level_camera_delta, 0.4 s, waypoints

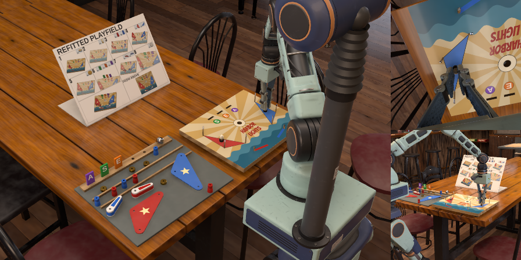R 262 1090 1570, 0 100 1, -70 0 -72, 11. Base. Camera 1154, 0 61 79, 100 0 0

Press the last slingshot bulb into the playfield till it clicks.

R499507499499500500489 B500500500
